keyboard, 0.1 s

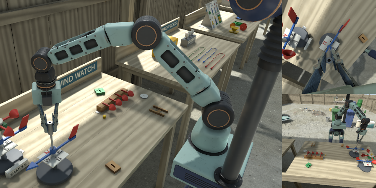R -290 670 818, -1 100 1, 96 1 29, 19. Base. Camera 919, 5 52 85, 100 -9 0

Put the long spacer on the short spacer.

> f14 x10
